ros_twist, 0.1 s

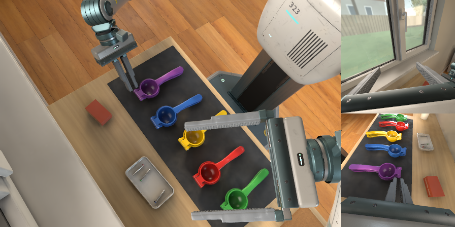R 537 -232 36, 0 61 -79, 100 1 0, 12. L 637 114 443, 79 -54 -30, -55 -83 5, 128. Camera 746 114 876, -29 -21 -93, -79 60 11

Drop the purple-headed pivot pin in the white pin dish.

right_twist: {linear: {x: 0.000, y: 0.000, z: 0.000}, angular: {x: 0.00, y: 0.00, z: 0.00}}
right_gripper: {position: 0.012}
left_twist: {linear: {x: 0.000, y: 0.000, z: 0.000}, angular: {x: 0.00, y: 0.00, z: 0.00}}
left_gripper: {position: 0.128}
